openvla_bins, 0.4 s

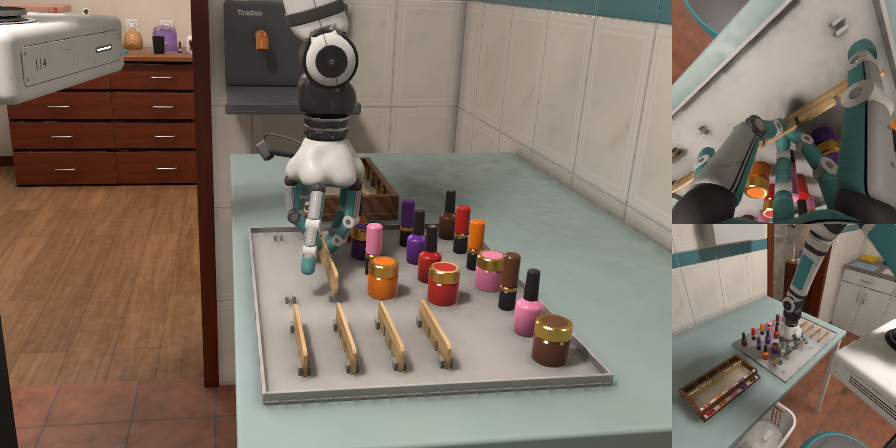R -17 25 1004, -3 94 33, 99 -2 14, 2, tips 0 -8 146, 100 -32 140, 6 7 148, -7 7 147, -100 -33 140. Base. Camera 394, 3 -94 -33

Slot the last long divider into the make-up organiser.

131 79 139 127 128 128 0 128 128 128 127 128 129 128 128 128 128 128 128 131 130 130 128 128 128
